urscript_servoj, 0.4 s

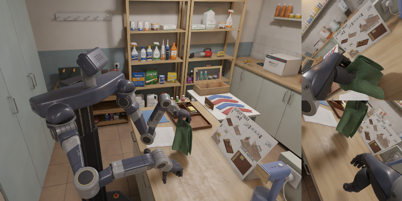R joints 13 75 -84 71 92 -58 -31, 506 82 114, 0 0 -100, 12 99 0, 68, tips 15 5 124, 21 88 125, 4 88 125, -13 88 122, -27 87 110. L joints 27 32 -3 124 -21 -115 11, 399 412 216, 4 12 -99, -62 -78 -12, 5, tips 17 -42 121, 23 -63 127, 4 -62 124, -12 -60 122, -29 -105 101. Torso joints 622. Base. Camera 872 -571 927, -54 71 -45, 79 61 1
servoj([0.2280, 1.3098, -1.4614, 1.2419, 1.6009, -1.0139, -0.5387]) # right
rq_move(75) # right
set_thumb([0.015, 0.005, 0.124]) # right
set_index([0.021, 0.088, 0.125]) # right
set_middle([0.004, 0.088, 0.125]) # right
set_ring([-0.013, 0.088, 0.122]) # right
set_little([-0.027, 0.087, 0.110]) # right
servoj([0.4627, 0.5610, -0.0575, 2.1634, -0.3752, -2.0123, 0.1973]) # left
rq_move(241) # left
set_thumb([0.017, -0.042, 0.121]) # left
set_index([0.023, -0.063, 0.127]) # left
set_middle([0.004, -0.062, 0.124]) # left
set_ring([-0.012, -0.060, 0.122]) # left
set_little([-0.029, -0.105, 0.101]) # left
set_torso([0.622])
set_base([0.000, 0.000, 0.0000])

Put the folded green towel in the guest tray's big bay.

servoj([0.2280, 1.3101, -1.4607, 1.2407, 1.6020, -1.0148, -0.5400]) # right
rq_move(74) # right
set_index([0.021, 0.089, 0.125]) # right
set_little([-0.028, 0.090, 0.109]) # right
servoj([0.6868, 0.5060, 0.1055, 2.2991, -0.1813, -1.9670, -0.0953]) # left
rq_move(255) # left
set_thumb([0.020, -0.070, 0.106]) # left
set_index([0.019, -0.033, 0.115]) # left
set_middle([0.005, -0.055, 0.121]) # left
set_ring([-0.011, -0.055, 0.120]) # left
set_little([-0.028, -0.105, 0.102]) # left
set_torso([0.621])
